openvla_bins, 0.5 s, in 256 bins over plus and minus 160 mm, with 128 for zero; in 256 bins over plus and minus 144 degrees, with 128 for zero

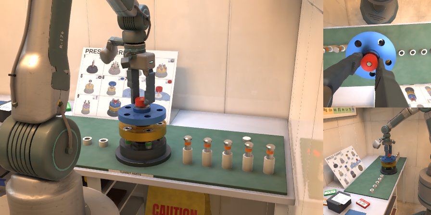R -77 -26 1153, 1 94 33, -82 -18 55, 39. Base. Camera 556, -1 -94 -34

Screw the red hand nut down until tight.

141 126 133 129 177 146 83 128 128 128
